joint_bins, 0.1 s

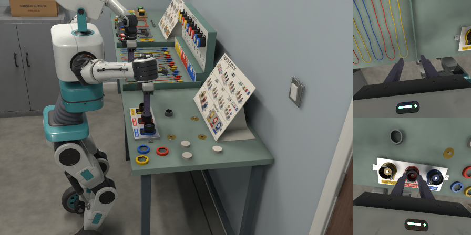R joints 117 52 -118 135 98 -74 86, 316 -193 68, 0 0 -100, -14 -99 0, 40. L joints 137 47 -126 130 -65 73 -118, 330 194 131, 0 0 -100, -13 -99 0, 60. Torso joints 343. Base. Camera -80 -1683 937, 30 81 -50, 95 -32 5

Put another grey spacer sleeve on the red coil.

128 128 128 128 128 128 128 100 128 128 128 128 128 128 128 120 128 128 128 128
